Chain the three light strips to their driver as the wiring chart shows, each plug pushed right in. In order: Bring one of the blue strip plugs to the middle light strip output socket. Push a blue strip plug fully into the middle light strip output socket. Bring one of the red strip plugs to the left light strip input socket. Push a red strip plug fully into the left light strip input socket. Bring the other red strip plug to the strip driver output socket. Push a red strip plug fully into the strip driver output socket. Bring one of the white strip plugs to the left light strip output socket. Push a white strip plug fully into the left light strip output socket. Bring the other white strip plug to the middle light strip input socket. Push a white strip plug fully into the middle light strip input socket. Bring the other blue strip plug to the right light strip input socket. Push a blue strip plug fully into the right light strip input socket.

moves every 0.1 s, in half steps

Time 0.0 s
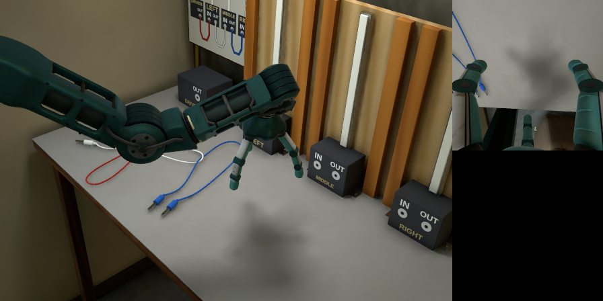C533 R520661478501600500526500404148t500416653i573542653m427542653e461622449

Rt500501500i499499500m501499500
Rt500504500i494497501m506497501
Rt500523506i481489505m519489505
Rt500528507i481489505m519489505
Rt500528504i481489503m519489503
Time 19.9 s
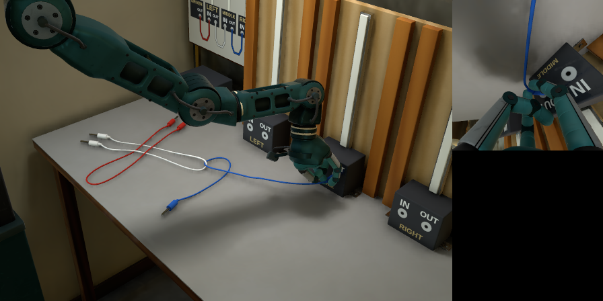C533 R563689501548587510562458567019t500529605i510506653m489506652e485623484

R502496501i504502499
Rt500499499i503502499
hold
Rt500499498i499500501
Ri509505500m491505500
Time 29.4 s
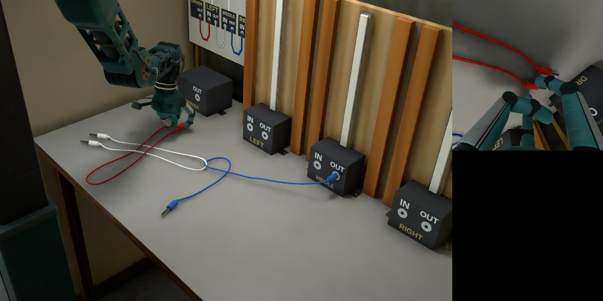C533 R467698583520591537543458580035t500530607i521512652m480512653e446618515

R500514500
R500508500
hold
hold
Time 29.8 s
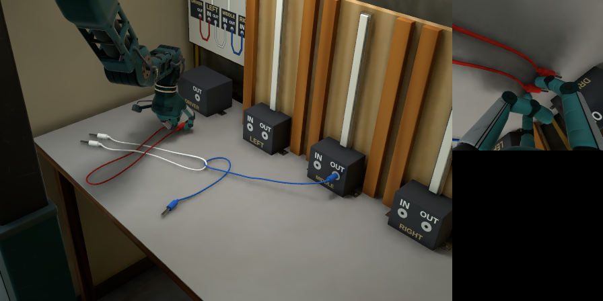C533 R467700583520591537543458580035t500530607i521512652m480512653e446618515

hold
hold
Ri492495500m508495499
Ri492495501m509495500
Ri491495500m508495500
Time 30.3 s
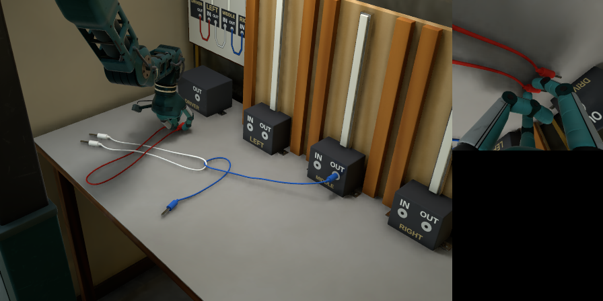C533 R467700583520591537543458580025t500530607i515508653m486508653e446618515

hold
Ri493496498m506497498
R500502500i491495497m508495497
Ri488493495m511494495
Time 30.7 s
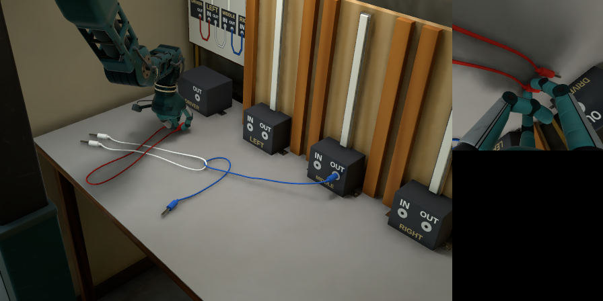C533 R467699583520591538543458579023t500530607i513507654m487507654e446618515

Ri487492493m512493494
Ri485491491m514492492
Rm516491491
hold
hold
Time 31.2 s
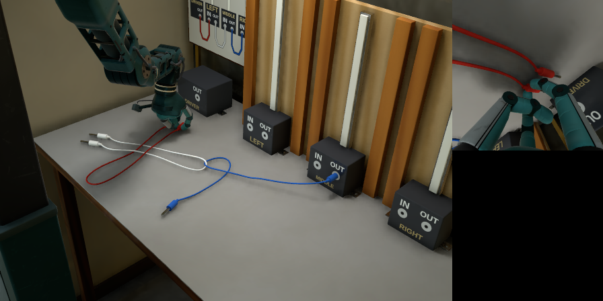C533 R467699583520591538543458579022t500530607i512507654m488507654e446618516

R499494498
R499484498
R500468500
R500456500
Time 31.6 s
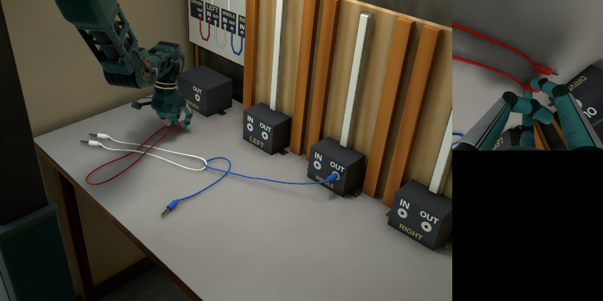C533 R467696583520591537543458580022t500530607i512507654m488507654e446619514

R500450500
R500456500
R500472500
hold
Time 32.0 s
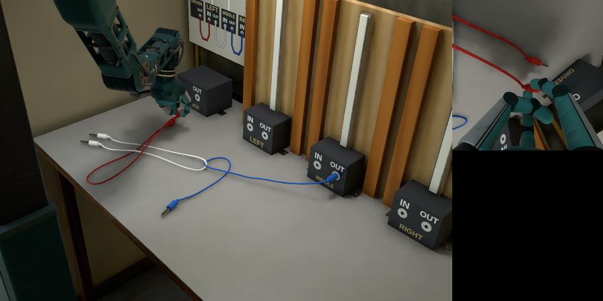C533 R467687583520591537543458580022t500530607i512507654m488507654e446620512

hold
hold
R510494491
R523486477502502499500
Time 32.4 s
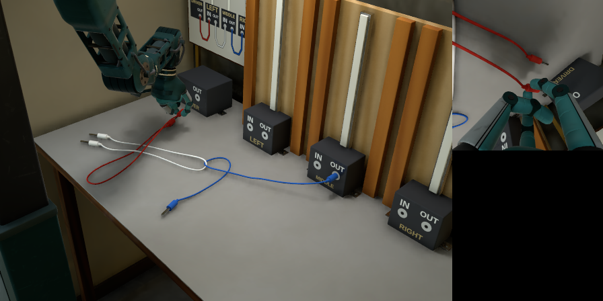C533 R468686582520591537544458579022t500530607i512507654m488507654e446620512

R542478457506510500500
R556474439510518499500
R567480426512524499500
R570488423512526499500
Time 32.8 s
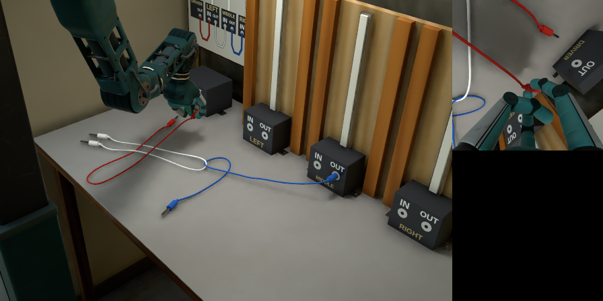C533 R480682569525588541554452569022t500530607i512507654m488507654e447625500

R572498422508528500500
R571508427502528501500
R569520434495526504500
R568524446491520505500
